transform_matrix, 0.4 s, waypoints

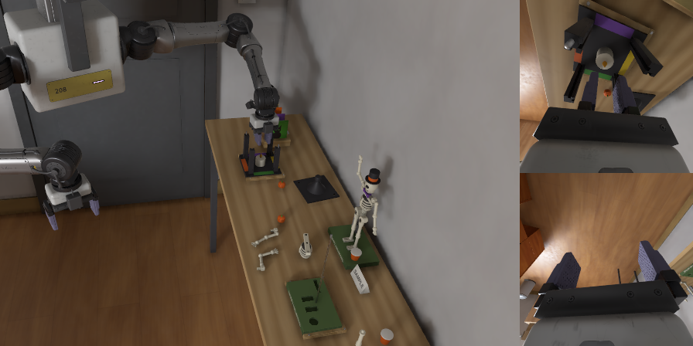R 579 -203 268, 0 0 -100, 0 100 0, 94. L 375 541 127, 0 0 -100, 23 97 0, 27. Base. Camera 1575 -401 1166, -62 49 -62, 57 82 7
right matrix: -1.000 0.000 0.000 0.579 0.000 1.000 0.000 -0.203 0.000 0.000 -1.000 0.268; gripper: 0.094
left matrix: -0.974 0.228 0.004 0.375 0.228 0.974 0.003 0.541 -0.003 0.004 -1.000 0.127; gripper: 0.027
base: 0.000 0.000 0.000

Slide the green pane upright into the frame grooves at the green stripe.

right matrix: -1.000 0.000 0.000 0.578 0.000 1.000 0.000 -0.203 0.000 0.000 -1.000 0.268
left matrix: -0.931 -0.364 0.000 0.349 -0.364 0.931 0.001 0.582 -0.001 0.001 -1.000 0.184; gripper: 0.026
